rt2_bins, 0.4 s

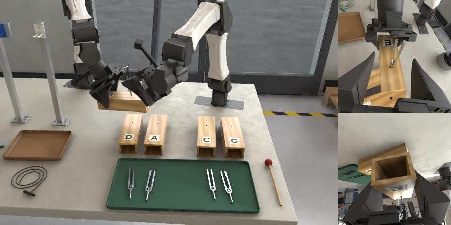R 334 -56 908, 0 55 -84, -100 0 0, 60. L 338 36 1012, -23 -81 -54, -97 26 1, 75. Camera 1257 414 1495, -82 -22 -53, -26 97 0

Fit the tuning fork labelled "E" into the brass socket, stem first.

0 128 128 128 128 128 128 86 130 149 129 132 112 121 0
